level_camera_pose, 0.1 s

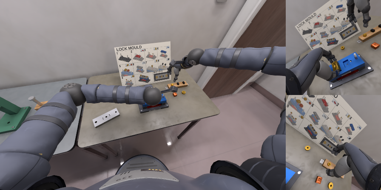R 199 422 509, 0 100 0, -28 0 96, 58, tips 15 10 125, 24 83 125, 6 84 125, -10 40 66, -21 39 60. L 49 465 365, 12 98 16, 24 12 -96, 31, tips 16 -23 124, 24 -68 125, 7 -69 125, -10 -43 56, -22 -41 51. Camera 564, 0 77 63, 100 0 0
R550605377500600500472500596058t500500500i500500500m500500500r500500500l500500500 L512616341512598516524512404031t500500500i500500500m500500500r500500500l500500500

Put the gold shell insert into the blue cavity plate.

R550605377500600500472500596043t500507500i500494500m500493500l501501500 L512617341513598516525513404016t503478494i499512497m500509497
